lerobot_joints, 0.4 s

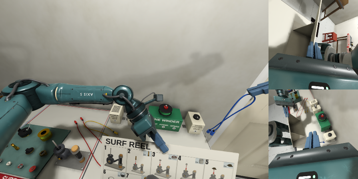R joints -25 118 19 84 -15 76 -86, 458 -346 389, 13 74 -66, 99 -17 0, 2. L joints 84 33 -89 117 -62 51 -6, 297 -54 256, -36 -67 -65, -87 -1 50, 3. Torso joints 445. Base. Camera 117 13 591, 82 12 -56, 15 -99 0
{"right_j1.pos": -25.2, "right_j2.pos": 117.8, "right_j3.pos": 18.9, "right_j4.pos": 84.2, "right_j5.pos": -15.4, "right_j6.pos": 76.1, "right_j7.pos": -85.6, "right_grip.pos": 2, "left_j1.pos": 84.3, "left_j2.pos": 33.0, "left_j3.pos": -89.3, "left_j4.pos": 116.8, "left_j5.pos": -61.7, "left_j6.pos": 51.3, "left_j7.pos": -6.1, "left_grip.pos": 3, "t1.pos": 445.0, "forward.pos": 0.0, "left.pos": 0.0, "turn_left.pos": 0.0}

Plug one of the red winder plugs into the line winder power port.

{"right_j1.pos": -25.1, "right_j2.pos": 117.8, "right_j3.pos": 18.9, "right_j4.pos": 84.2, "right_j5.pos": -15.3, "right_j6.pos": 76.1, "right_j7.pos": -85.6, "right_grip.pos": 0, "left_j1.pos": 84.4, "left_j2.pos": 32.6, "left_j3.pos": -89.5, "left_j4.pos": 116.5, "left_j5.pos": -62.0, "left_j6.pos": 51.5, "left_j7.pos": -6.2, "left_grip.pos": 0, "t1.pos": 444.8, "forward.pos": 0.0, "left.pos": 0.0, "turn_left.pos": 0.0}
